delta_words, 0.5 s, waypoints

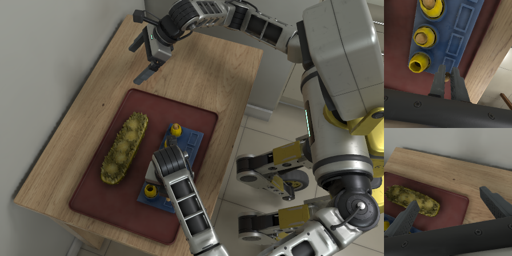R -146 764 628, -66 74 -14, -20 1 98, 110. L -44 893 303, -2 100 4, 97 3 -25, 11. Base. Camera 1725, 1 88 48, 100 -2 0

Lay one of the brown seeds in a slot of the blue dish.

R right 0 L right 1 down 18 away 2 tipnear 12 cw 4 tipleft 2 close 2
